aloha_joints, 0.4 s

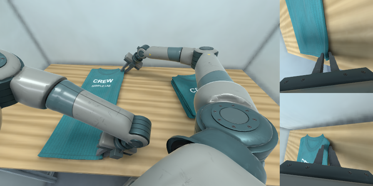R joints 74 65 -83 84 -93 40 -113, 763 -468 25, 62 26 -74, -54 -55 -64, 20. L joints 103 -23 -112 123 92 -97 99, 334 -45 25, 41 42 -81, -56 -58 -59, 20. Torso joints 611. Base. Head -42 45. Camera 115 -58 538, 52 -47 -71, -67 -74 0
[1.791, -0.396, -1.947, 2.147, 1.599, -1.696, 1.735, 0.16, 1.291, 1.127, -1.447, 1.467, -1.617, 0.696, -1.968, 0.15, 0.611, 0.000, 0.000, 0.000, -0.733, 0.787]

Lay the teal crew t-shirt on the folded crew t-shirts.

[1.794, -0.385, -1.919, 2.155, 1.607, -1.688, 1.730, 0.19, 1.292, 1.144, -1.444, 1.482, -1.612, 0.702, -1.970, 0.19, 0.611, 0.000, 0.000, -0.001, -0.730, 0.788]
